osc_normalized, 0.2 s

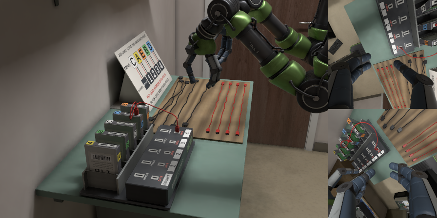R 468 25 323, 27 27 -92, -52 -77 -38, 31, tips 0 -25 145, 12 23 147, -12 24 146. L 484 160 289, -3 5 -100, 91 -42 -5, 50, tips 0 34 145, 12 -33 146, -12 -32 146. Base. Camera 316 1208 690, 24 -87 -43, -96 -26 -2

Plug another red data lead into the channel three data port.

[0.002, 0.000, -0.001, 0.000, 0.000, 0.000, 0.50, 0.000, 0.000, 0.000, 0.000, 0.000, 0.000, 0.000, 0.000, 0.000, 0.005, 0.001, -0.001, 0.000, 0.000, 0.000, 0.21, 0.000, 0.000, 0.000, 0.000, 0.000, 0.000, 0.000, 0.000, 0.000, -0.002, -0.344, 0.003]
